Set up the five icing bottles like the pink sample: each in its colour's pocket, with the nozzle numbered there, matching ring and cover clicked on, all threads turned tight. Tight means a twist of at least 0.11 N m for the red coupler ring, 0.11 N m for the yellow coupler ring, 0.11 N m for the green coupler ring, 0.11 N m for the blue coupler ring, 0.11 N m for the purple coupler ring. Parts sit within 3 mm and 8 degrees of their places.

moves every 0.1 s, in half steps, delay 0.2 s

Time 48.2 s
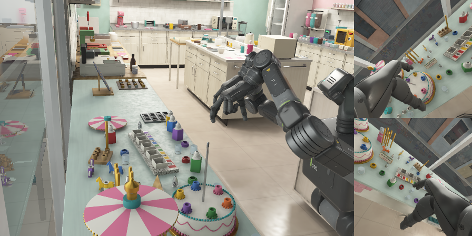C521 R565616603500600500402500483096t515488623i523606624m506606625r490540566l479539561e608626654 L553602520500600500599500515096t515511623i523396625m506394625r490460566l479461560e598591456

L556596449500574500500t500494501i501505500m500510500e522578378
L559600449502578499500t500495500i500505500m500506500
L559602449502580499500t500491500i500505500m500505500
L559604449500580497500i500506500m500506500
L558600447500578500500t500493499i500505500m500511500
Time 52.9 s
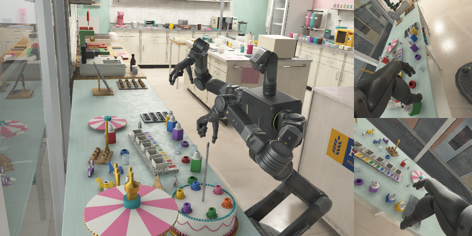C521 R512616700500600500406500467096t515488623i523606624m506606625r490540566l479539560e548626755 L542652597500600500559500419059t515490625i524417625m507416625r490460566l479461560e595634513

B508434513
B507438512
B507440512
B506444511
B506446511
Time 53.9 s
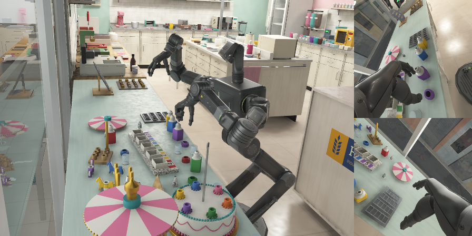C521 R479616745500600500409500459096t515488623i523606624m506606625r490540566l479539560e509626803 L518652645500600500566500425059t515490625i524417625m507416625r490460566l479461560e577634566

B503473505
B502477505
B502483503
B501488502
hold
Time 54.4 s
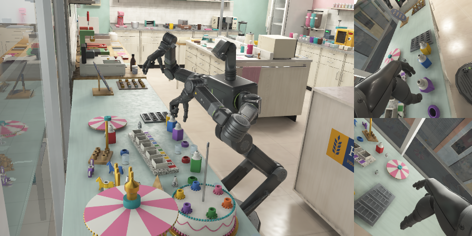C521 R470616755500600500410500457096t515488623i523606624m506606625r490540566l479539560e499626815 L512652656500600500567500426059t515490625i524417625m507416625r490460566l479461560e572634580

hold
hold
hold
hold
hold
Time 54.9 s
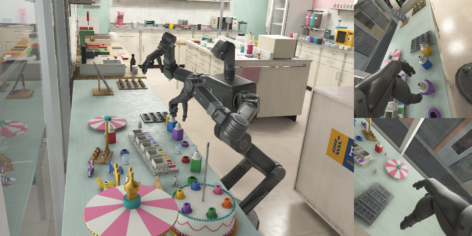C521 R470616756500600500410500457096t515488623i523606624m506606625r490540566l479539560e497626818 L511652657500600500567500426059t515490625i524417625m507416625r490460566l479461560e571634582

L498518504
L496536508500498500500
L498532507
L500512503
hold
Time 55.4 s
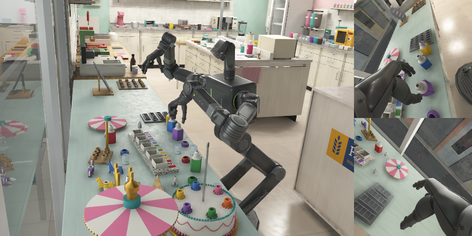C521 R469616757500600500410500457096t515488623i523606624m506606625r490540566l479539560e497626818 L510657659500600500568500427059t515490625i524417625m507416625r490460566l479461560e570635583

hold
L502502493500508500500
L501510486500514500500t500497500i500503500m500503500
L501526486500512500500t500496500i500502500m500502500
L503544495t500498500i500502500
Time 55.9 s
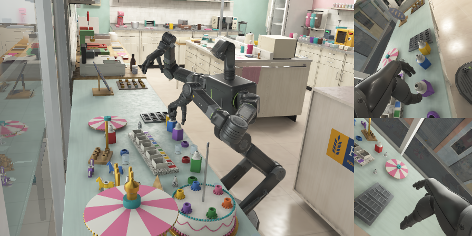C521 R469616757500600500410500457096t515488623i523606624m506606625r490540566l479539560e497626818 L510658658500600500566500425058t515490625i524417625m507416625r490460566l479461560e570637583

L504558499t500499500i500501500m500501500
L503562500t500494500i500504500m500504500r500499499l500499499
L502548499t500496500i500505500m500505500r500499500l500499500
L502532499t500496500i500505500m500505500
L502514499t500496500i500505500m500505500l500500501
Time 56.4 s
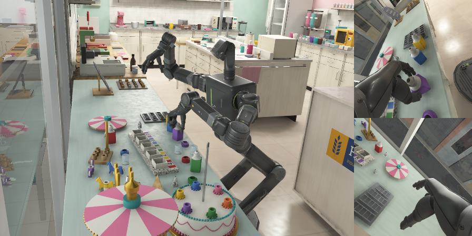C521 R469616756500600500410500457096t515488623i523606624m506606625r490540566l479539560e497626818 L510670657501600500563500422048t515484625i524421625m507421625r490460566l479461559e573643582

Li500505500m500505500
Lt500501500i500501500m500505500
Lt500495499i500502499m500502499l501500499
Lt500489498i499504499m499503499r500500497l501500498
Lt501484497i499506499m499505498l501500497
Lr500500497
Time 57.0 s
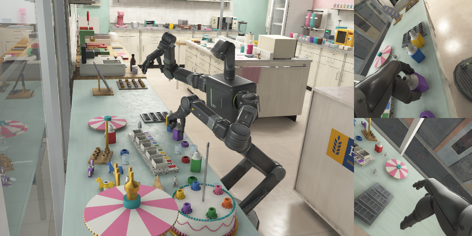C521 R469616757500600500410500457096t515488623i523606624m506606625r490540566l479539560e497626818 L510673657500600500563500422041t515482624i524426625m507426625r490459566l479460559e574645582

L502494499t501485497i500508499m500507498r500500497l501500498
L496472498500496500500r500500497l500500498
L483446498498488501500r500500497l500500498
L453426497498466501500r500500497l500500498
L424422495500444500500e443446519
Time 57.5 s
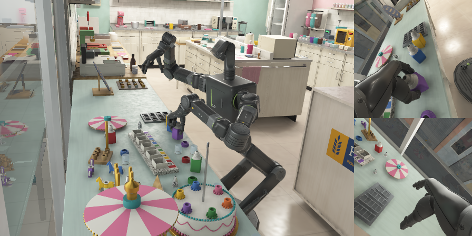C521 R469616756500600500410500457096t515488623i523606624m506606625r490540566l479539560e497626818 L509670657500600500564500423039t515480624i524427625m506426625r490460561l479460555e574645582

L398432493501426502500r500499497l500499498e429444530
R502498499 L386448493501418502500e419446543
L379472491498414501500
L376490491498410501500r499499499l500499498
L377506490498410501500
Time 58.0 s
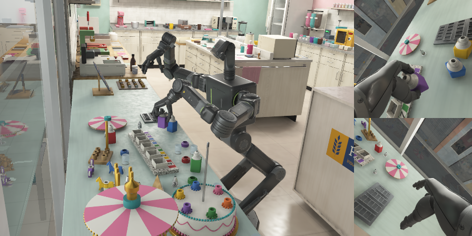C521 R469616756500600500410500457096t515488623i523606624m506606625r490540566l479539560e497626818 L487655656501600500594499467039t515480624i524427625m506426625r490459557l478459553e559633588

L386514490500414503500
L411518493500434503500r500499499
L442520496498456501500
L473514496498478501500
L492506496498490501500
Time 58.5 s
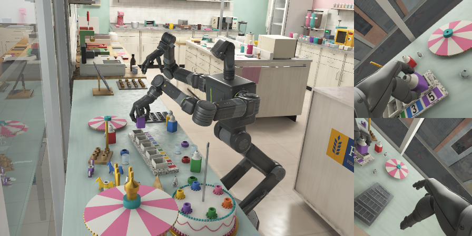C521 R469616757500600500410500457096t515488623i523606624m506606625r490540566l479539560e497626818 L460657654501600501595499532039t515480624i524427625m506426625r490458556l478458551e539628606

hold
hold
hold
L509500495500502500500
L512502490500504500500
L511504491
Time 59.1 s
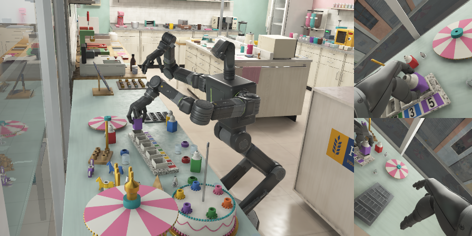C521 R469616756500600500410500457096t515488623i523606624m506606625r490540566l479539560e497626818 L457659654500600500592500539039t515480624i524427625m506426625r490457556l478458551e536628609

L506504495e503498495
L503510500e500500500
L503516500e500506500
L503524500e502514499
L504526499e502516496
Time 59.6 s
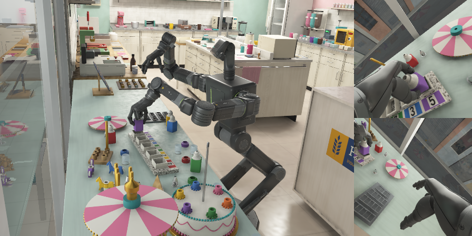C521 R469616756500600500410500457096t515488623i523606624m506606625r490540566l479539560e497626818 L459661652500600500593500538039t515480624i524427625m506426625r490457556l478458551e538628607

L503522497e502512496
L503520500t501490499i499506499m500505499
L503510500t500497500i500502500m500502500
Lt500501500i500499500m500499500
Li500499500m500499500
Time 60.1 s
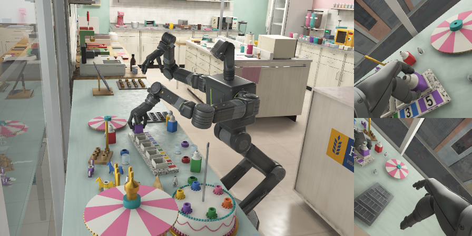C521 R469616756500600500410500457096t515488623i523606624m506606625r490540566l479539560e497626818 L459667652500600500593500538039t515480624i524427625m506426625r490457556l478458551e538632607

L503492497t500501500i500498500m500498500
L503466497t500502500i500498500m500498500
L503434497t500506500i500494500m500494500r500501501l500501501
L506406495500498500500i500494500m500494500r500503503
L515400487500494500500t500501500i500499500m500499500r500502506l500501504
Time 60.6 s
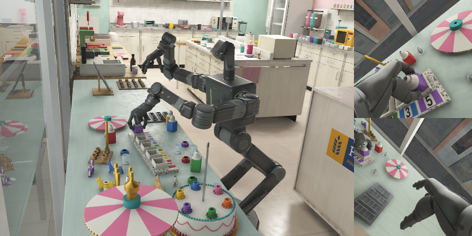C521 R469616756500600500410500457096t515488623i523606624m506606625r490540566l479539560e497626818 L459666652501600500593500538044t515483624i524424626m506424625r490457556l478458551e538631607

L546428455500482500500t500502500i500498500m500498500e527460476
L577464421500470500500r500500503l501501506e554478445
L598492396501462502500r500500502
L603502392501458502500r500500502l501501504
L601506393500458500500r500500502e587494433
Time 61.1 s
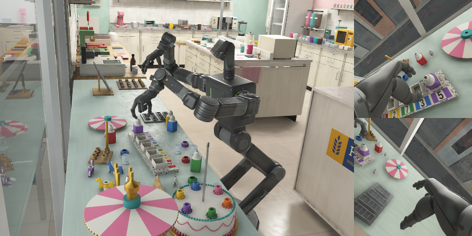C521 R469616757500600500410500457096t515488623i523606624m506606625r490540566l479539560e497626818 L466648645500600500588500548055t515488624i524418626m506418626r490460562l478460556e543622602

L601506393499458498500r500500502e595478440
L602506395499458498500r500500502e605470445
L604506394500458497500e608478452
L603506392502458499500e612482460
L603504392500458500500t500501500m500499500e610496467
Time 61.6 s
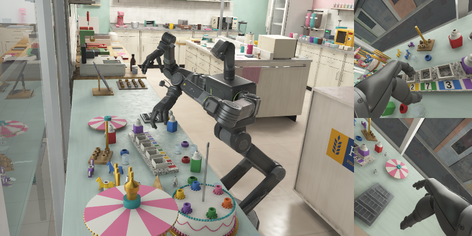C521 R469616756500600500410500457096t515488623i523606624m506606625r490540566l479539560e497626818 L491649618499600500566501575056t515489624i524417626m507417625r490460565l479461560e566620586

L602506395500458500500e608506473
L601506396499460498500
L600504395500460497500
L594508404500462497500
L571518429500472500500
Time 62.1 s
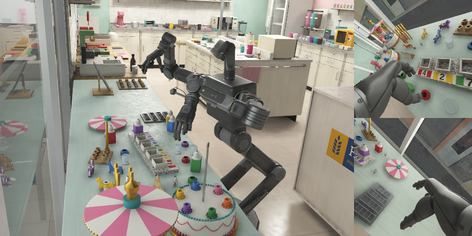C521 R469616756500600500410500457096t515488623i523606624m506606625r490540566l479539560e497626818 L516651592499600500535500594057t515489624i524417626m507417625r490460566l479461560e593619578

L546530455499482498500
L519524479499492498500
hold
hold
hold
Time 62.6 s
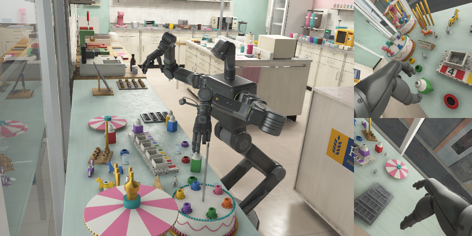C521 R470616756500600500410500457096t515488623i523606624m506606625r490540566l479539560e497626818 L531656576500600500515500599057t515489624i524417626m507417625r490460566l479461560e608624577

hold
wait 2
R502500499
R502500493497498500500
R506504485495496497500
R509506477491494492500
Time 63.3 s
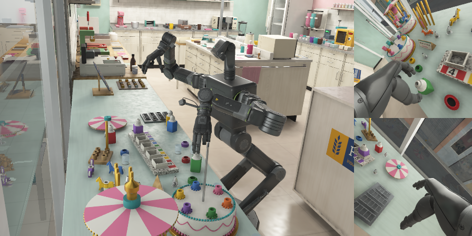C521 R470616756500600500410500457096t515488623i523606624m506606625r490540566l479539560e497626818 L531656576500600500515500599057t515489624i524417626m507417625r490460566l479461560e608624577

R513508469487492490500e501504502
R515508462483490488500e506504508
R520510455480490485500e506504508
R526512450476490481500e507502505
R533510442472488476500e506506508
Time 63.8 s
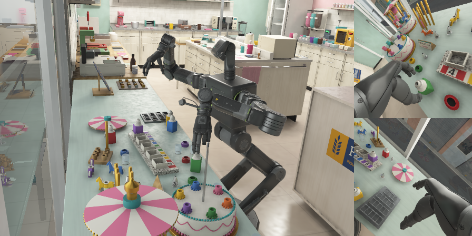C521 R472618749506599492412501452096t515488623i523606624m506606625r490540566l479539560e497627818 L531656576500600500515500599057t515489624i524417626m507417625r490460566l479461560e608624577

R539508437467488470500e505506503
R546504433465490464500e504510505
R552496434463492458500e507504505
R555490434461492452500e509504508
R557480434459494443500e508504506
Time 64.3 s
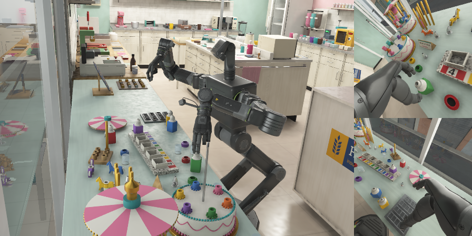C521 R481620734529591470418507443096t515488623i523606624m506606625r490540566l479539560e498628819 L531656576500600500515500599057t515489624i524417626m507417625r490460566l479461560e608624577

R556470439457498435500e509508508
R549458444456502428500e510510510
R539446447455506420500e510508510
R524436454456510412500e512510511
R504430461457514403500e513510513
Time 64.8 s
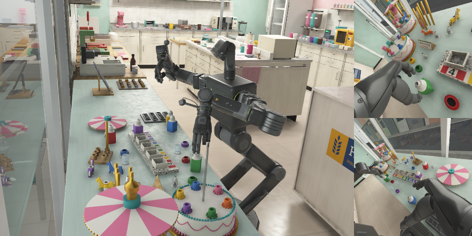C521 R496613717567551446428524434096t515488623i523606624m506606625r490540566l479539560e500630821 L531656576500600500515500599057t515489624i524417626m507417625r490460566l479461560e608624577

R479432471462518397500e512506508
R451438478464522390500e512506508
R423450486466526386500e514506514
R397470494469530381500
R375496502471534374500
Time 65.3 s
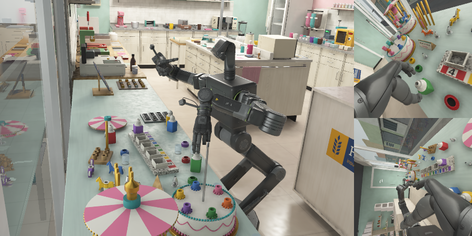C521 R495594707566468432452551429096t515488623i523606624m506606625r490540566l479539560e502632823 L531656576500600500515500599057t515489624i524417626m507417625r490460566l479461560e608624577

R361528511476536370500
R356560517477538366500
R366586523476538364500
R386606519475536363500
R411618511472532360500
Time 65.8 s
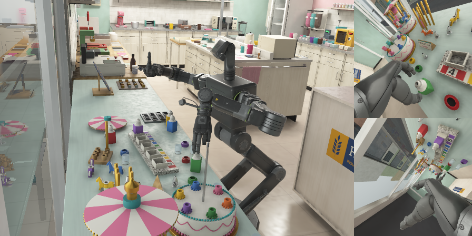C521 R461594708479423439496563422096t515488623i523606624m506606625r490540566l479539560e505634825 L531656576500600500515500599057t515489624i524417626m507417625r490460566l479461560e608625577

R442614496467528359500
R477596478463524367500
R509566461463520380500e451502453
R532542450465516391500e450490448
R548522442467516400500e447482442
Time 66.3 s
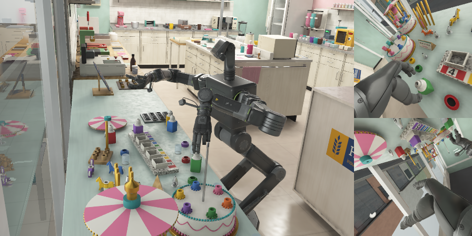C521 R438623710406488468529521407096t515488623i523606624m506606625r490540566l479539560e499636820 L531656576500600500515500599057t515489624i524417626m507417625r490460566l479461560e608625577

R560510440472514409500e449482438
R571498439474514415500e452474436
R576492445480516423500e458470439
R580488452486518429500e462464438
R583488460491518435500e468464439
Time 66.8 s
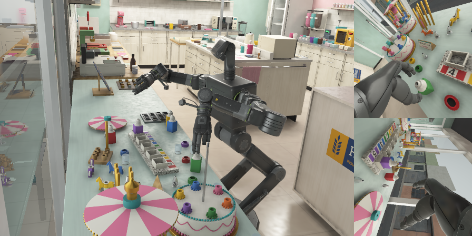C521 R451633697422557474513475404096t515488623i523606624m506606625r490540566l479539560e487632806 L531656575500600500515500599057t515489624i524417626m507417625r490460566l479461560e608624577

R584488467496518439500e473458439
R582486474498520444500e478458445
R577488480503522451500e483454444
R575490485506522456500e488452451
R570490491508522462500
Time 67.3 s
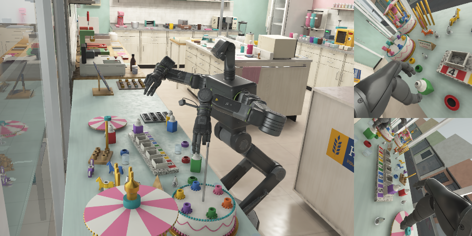C521 R472632687460589479481469407096t515488623i523606624m506606625r490540566l479539560e479623792 L531656575500600500515500599057t515489624i524417626m507417625r490460566l479461560e608624577

R564490496507524468500
R558492501508522472500
R551492502509522477500
R545494504510520481500
R539494507509518485500e505464475
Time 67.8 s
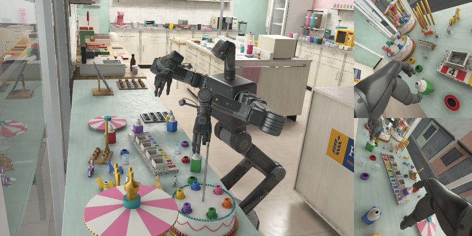C521 R489630684486598490456484412096t515488623i523606624m506606625r490540566l479539560e477613780 L531656575500600500515500599057t515489624i524417626m507417625r490460566l479461560e608624577

R533494509508516488500e505470481
R528494508506514492500
R521496506505512493500
R515498506503508495500
R509496505502506496500
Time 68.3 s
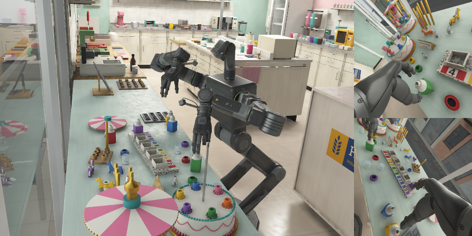C521 R499629686497600498441497419096t515488623i523606624m506606625r490540566l479539560e477605773 L531656575500600500515500599057t515489624i524417626m507417625r490460566l479461560e608624577

R507496505
hold
hold
hold
hold
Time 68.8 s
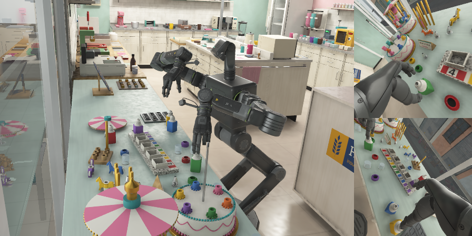C521 R501629686500600500438500422096t515488623i523606624m506606625r490540566l479539560e478603771 L531656575500600500515500599057t515489624i524417626m507417625r490460566l479461560e608624577

hold
R501498504
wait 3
R501528504t500505501i500493501m500495500 L501522502t500498500i500501500m500501500
R501562504501500502500t500507501i500490501m500492500 L503548500500502500500t500493500i500503500m500503500r500500499l500500499
R500598503t500511501i500487501m500488500 L501566502500504500500t500496500i500504500m500505500r500500501l500499500
R500612503t500513500i501488500m500488500 L501562502t500496500i500502500m500503500r500499500
R501602504t500512500i501489500m500488500 L501548502t500499500i500502500m500502500r500500501l500500501
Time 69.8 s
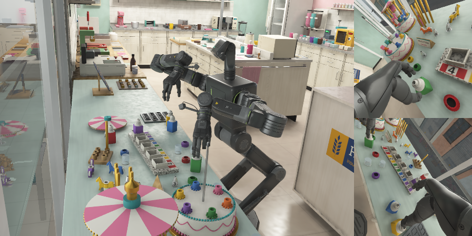C521 R501637687500600500438500422089t515494624i523597625m506600625r490540566l479539560e477606772 L531662575500600500515500599052t515485624i524419626m507419626r490460565l479461559e609626577

R501576504t500501500i500501500m500499500e493540504 L500530503t500496500i500505500m500505500
R503540503t500507500i500497500m500496500r500500499l500500499e497516503 L501512504i500505500
R503514503t500504500i500498500r499500500l499500500 Lt500496500i500506500m500505500
R501500502500500500500t500505500m500495500l500500501 L503498503t499500500i500501500m500501500
R500498503t500502500m500498500r500500501l500500501 Lt500495499i499503499m500503499r500500499l501500499
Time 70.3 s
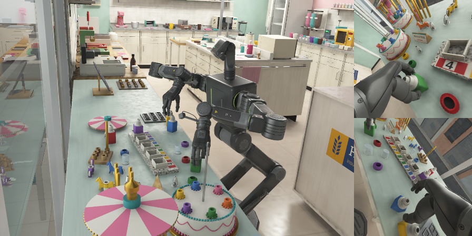C521 R502656687500600500438500422065t515507624i524586626m506588625r490540565l479539559e474617773 L531672575500600500516500599042t515482625i524425626m506425626r490460566l478461560e611629577

Rt500508500i499496500m500496500r500501499l501500498 Lt501488498i499505499m500505498r500500497l501500497
Rt500502500i500499500m500499500r500501500l500500499 Lt501485497i499507499m500506498
Rt500506500i500496500m500496500r500500499l500500499 Lr500500497l501500497
Rt500497500i500501500m501500500r500500501l500500501 L498492501t501485498i500508499m499507499r500500497l501500497
L493466504500510500500r500500497e500486500
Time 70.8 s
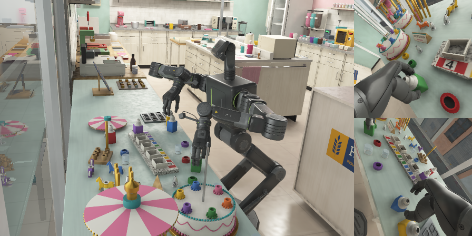C521 R501656687500600501438500422055t515513624i524583626m506583625r490541565l479539559e474617773 L531672575500600500516500599039t515480624i523426625m507426625r490460564l479461557e611629577

Rm500501500 L481436508500526500500r500500497l500500498
L459412516500558500500
L439408524500584500500t501486497m500507498r500499497l500500498
L441422523498584501500
L453442518500568503500
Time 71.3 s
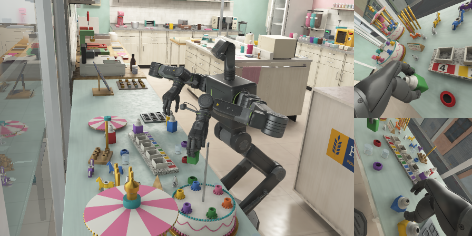C521 R501656687500600501438500422057t515511624i523583626m506583625r490540566l478539560e474617773 L526660577501600501541499591039t515480625i524427626m506426626r490460560l479461554e611626577

L475468510500538503500r500499498l500499499
hold
L501496504500502500500
L503496503r499499499l500499499
hold
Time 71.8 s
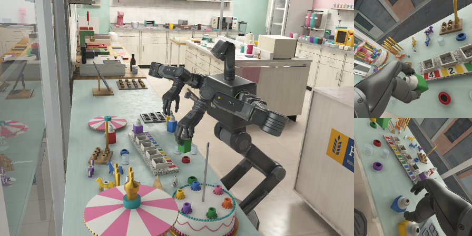C521 R501656687500600501438500422057t515511624i523583626m506583625r490540566l478539560e474617773 L517651579500600500573500568039t515480624i524427626m506426626r490459557l479460552e609624577

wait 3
L502496506
hold
hold
L501496504
hold
hold
R504502499
R507508496500502500500t500502500i500498500m500498500
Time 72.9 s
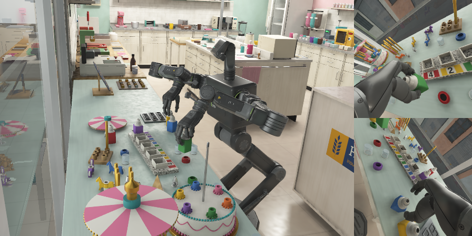C521 R501656687500600501438500422057t515511624i523583626m506583625r490540566l478539560e474617773 L518651580500600500573500568039t515480624i524427626m506426626r490458556l478459551e609624577

R507526496t500504500i500499500
R504544499t500509499i500497499m500496499r500500498l501500498
R503560503t500503500i500496500m500497500r500499500l501500500
R501562504t500503500i500498500m500497500r500500499
R501550504i500498500r500500501l500500501
